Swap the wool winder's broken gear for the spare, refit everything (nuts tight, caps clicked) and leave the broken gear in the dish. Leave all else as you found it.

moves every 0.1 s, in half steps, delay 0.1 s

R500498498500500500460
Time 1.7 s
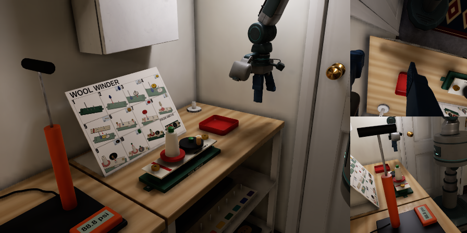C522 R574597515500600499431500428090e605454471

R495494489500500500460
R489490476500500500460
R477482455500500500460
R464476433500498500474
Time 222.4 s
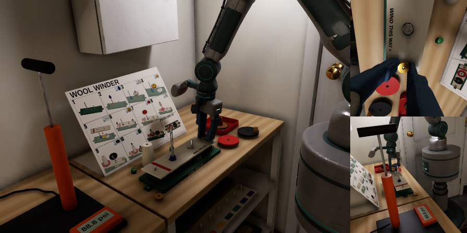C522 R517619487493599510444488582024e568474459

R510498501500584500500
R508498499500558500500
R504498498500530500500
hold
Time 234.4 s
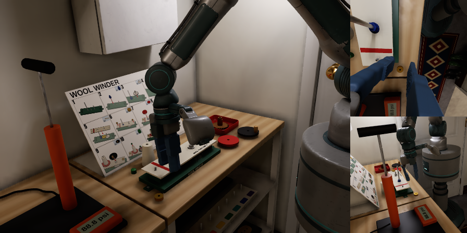C522 R491612419508599491564488424034e554481429

R481550478500464502500
R493536491
R500518498
R502506500
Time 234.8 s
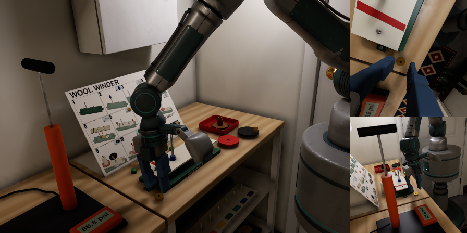C522 R485622413511599494583488445034e545490425

hold
hold
hold
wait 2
R502506500
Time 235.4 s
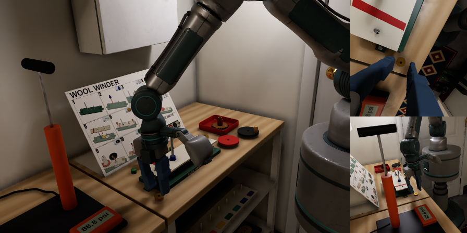C522 R485623413510599494582488445034e545490425

R500514502498500500500
R500524502
R500528502
R500526500
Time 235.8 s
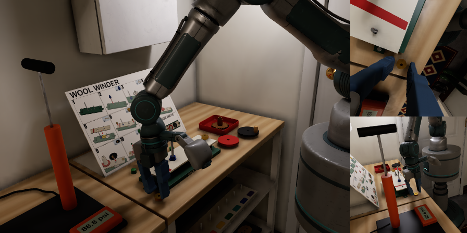C522 R485627413510599493582487445034e543492425

R500518500
R500506502
R500500504
hold
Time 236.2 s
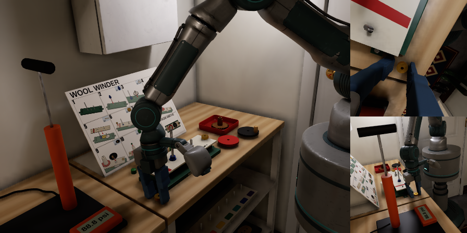C522 R484631414510599493582487445034e541495425

hold
hold
R502496500500500500477
hold
hold
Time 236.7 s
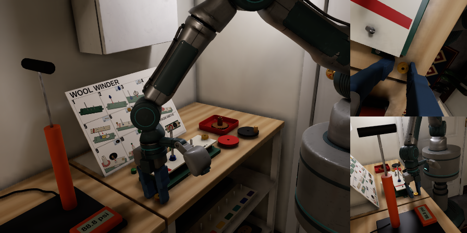C522 R484631414510599493582487445031e541495425

R502498500
hold
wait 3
R502484500
R502468502500498500500
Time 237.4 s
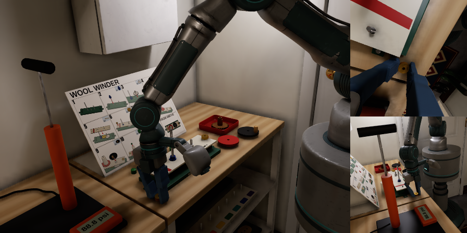C522 R484631414510599493582487445023e541495425

R501442512500478500500
R499426524500454500500
R497424542500434500500
R495436556502426500500
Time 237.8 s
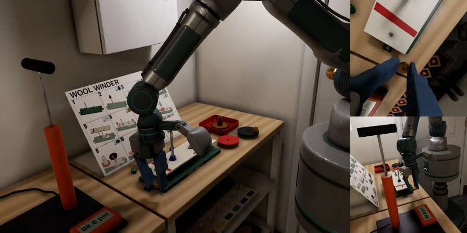C522 R483619417511599494592487464023e545490426

R494450568502422500500
R491462571502426500500
R492480568502438500500
R495500558502454500500
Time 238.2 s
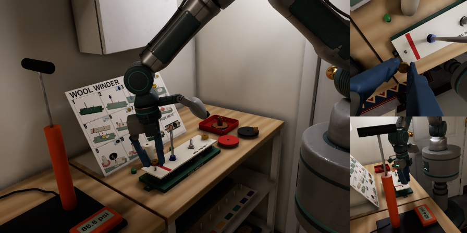C522 R481610431512599501598488516023e548486431

R498518534502476500500
R501524512502492500500
R502520500
R502512498
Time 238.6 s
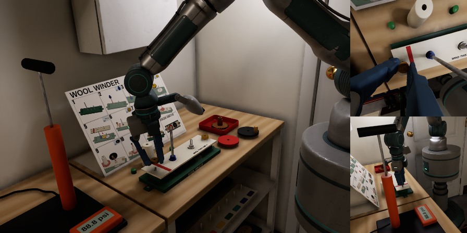C522 R481614437513599503594487531023e547488434

hold
hold
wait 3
R502500500
R504502500
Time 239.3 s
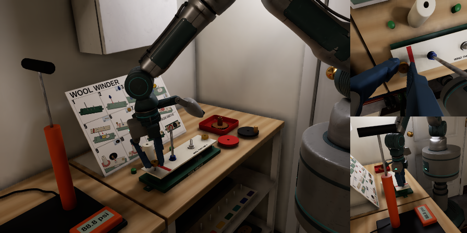C522 R481615437512599503594487531023e546489434

R504502500
R504500500
R502500500
R502502500
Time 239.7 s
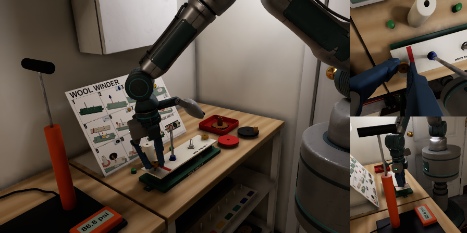C522 R481616437512599503594487531023e545489434

hold
R502502500
hold
R502502500
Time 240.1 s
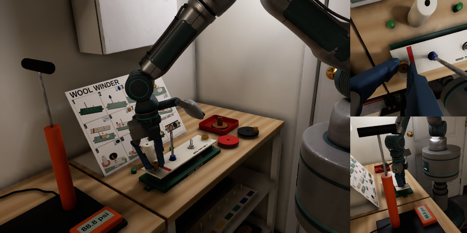C522 R481617437512599503594487531023e545490434

R502502500
hold
R502500500
R502498500
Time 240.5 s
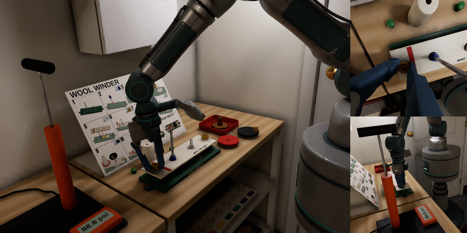C522 R481618437512599503594487531023e545490434

R502496500
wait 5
R502496498500524502500
R505498495500550502500
R503498490500582502500
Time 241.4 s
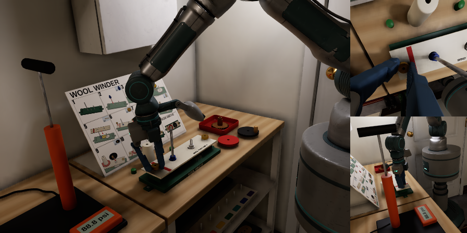C522 R481618437513599503596487526023e545490434

R501498488500604502500
R499498488500614500500
R497498488500616500500
R493498489498616502500
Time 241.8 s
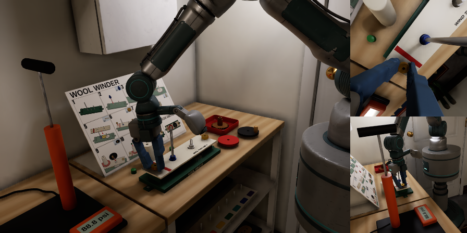C522 R481618435512599495591487460023e545490435

R493498491498618502500
R491498495500618502500
R490498497500618500500
R488498499498616502500
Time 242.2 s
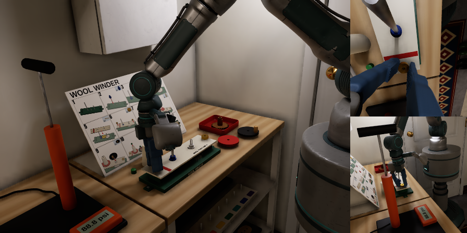C522 R479618433504599489530488405023e546488437

R490498503498616502500
R489498505500616502500
R491498507500618502500
R493498509500618502500
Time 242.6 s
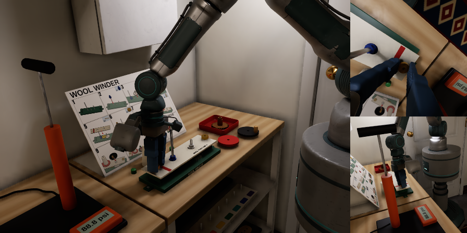C522 R476618433495599490450488414023e548487437

R495498511500616502500
R497498512500616502500
R500498514500618502500
R502498514500618502500
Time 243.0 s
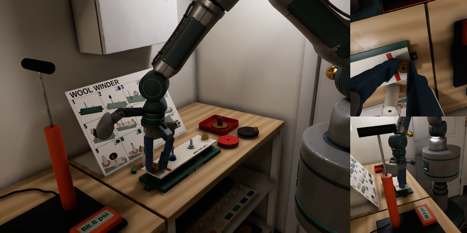C522 R475618435489599497403489479023e549485435

R507498513500618502500
R508498513500618502500
R511498511500614500500
R511498507500594500500
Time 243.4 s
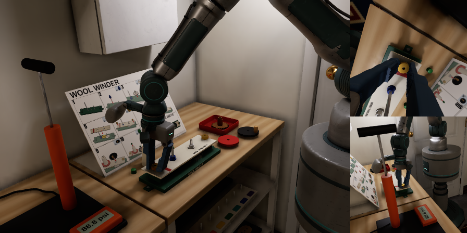C522 R475618438490599507420488559023e549486433

R509498505500568500500
R506498503500536500500
R504498502500514500500
hold
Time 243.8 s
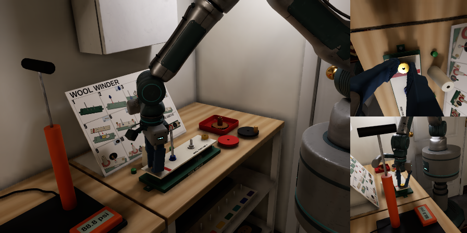C522 R476618439495599511459488591023e548486432

hold
R502496500
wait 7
R502496500500500500511
hold
hold
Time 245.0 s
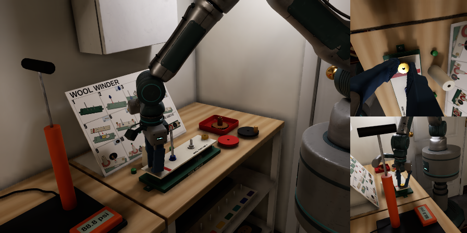C522 R476618439495599511460488591026e548487432

hold
hold
R500498500500484500500
R498498502500460500500
R494498499500428500500
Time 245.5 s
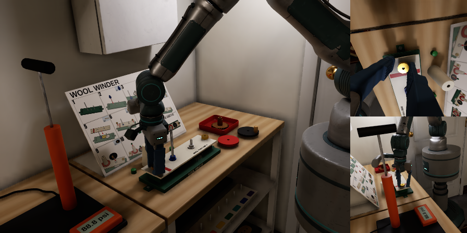C522 R476618439495599511457488590034e548487432

R493496493500400502500
R493498487500384502500
R496496485500380502500
R498498486500380500500
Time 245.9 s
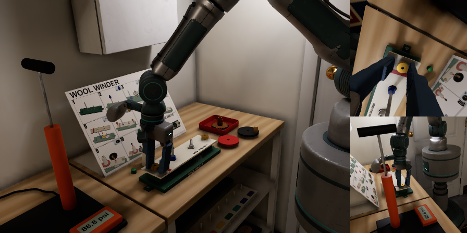C522 R474618437490599505412488546034e549486433

R502496484500382500500
R506498485500382500500
R510496485500382502500
R512498487498380500500
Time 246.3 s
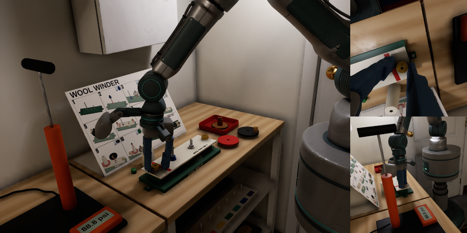C522 R474618434489599496407489464034e549486435

R515498490498378500500
R517498492500376500500
R519496496500376500500
R518496498500376500500
